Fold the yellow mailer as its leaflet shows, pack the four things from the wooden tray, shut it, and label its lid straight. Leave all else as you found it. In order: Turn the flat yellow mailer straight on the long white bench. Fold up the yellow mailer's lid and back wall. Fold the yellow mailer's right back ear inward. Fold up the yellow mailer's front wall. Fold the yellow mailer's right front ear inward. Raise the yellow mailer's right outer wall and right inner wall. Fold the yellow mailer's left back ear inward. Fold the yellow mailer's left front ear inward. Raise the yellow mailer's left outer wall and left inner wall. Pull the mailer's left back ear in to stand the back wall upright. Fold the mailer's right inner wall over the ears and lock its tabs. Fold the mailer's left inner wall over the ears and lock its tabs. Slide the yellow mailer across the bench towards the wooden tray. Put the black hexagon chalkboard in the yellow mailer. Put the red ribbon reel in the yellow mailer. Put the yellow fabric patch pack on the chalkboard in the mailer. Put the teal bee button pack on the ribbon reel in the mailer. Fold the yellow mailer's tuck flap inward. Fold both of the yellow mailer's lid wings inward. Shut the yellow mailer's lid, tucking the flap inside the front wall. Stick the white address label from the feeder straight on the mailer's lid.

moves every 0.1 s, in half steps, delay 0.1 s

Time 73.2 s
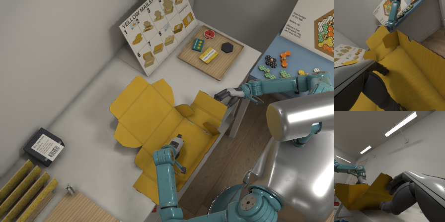C562 R559874461435545439444417500037t515522625i521577625m504572625e660840479 L512886411499600503461502408096t516511622i521394624m504393625e511840318

R476480498558462508500t500497500i500505500m500502500 Lm501506502
R469478489541462507500t500492500i500509500m500507500
R461478477522464504500t500497500i500504500m500503500
R452482459508472501500t501492500i500509500m500507500
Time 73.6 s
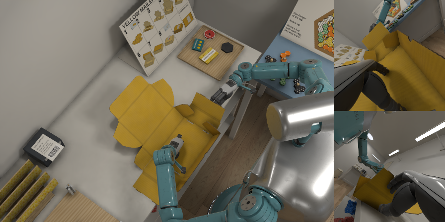C562 R554870460449563441455422456050t515516625i521584625m504578625e648835486 L512886411499600503461503408096t515511622i521394624m504393625e511840318

R449486445502480500500t501489500i500513499m500511500
R451494439500490498500t500489500i500514499m500511500
R455500444503496496500
R463504453 Lm501507502
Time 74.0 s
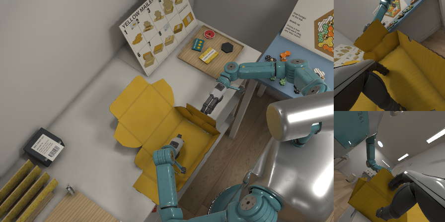C562 R544868449457564437461424449073t515505625i521596624m504589626e638837485 L512885411499600503461503408096t515511622i521394624m504393625e511840318

R473506465502500498500i500501500
R485504479502500498500i500496501
Ri500493501 Lm501507501
Ri500493501
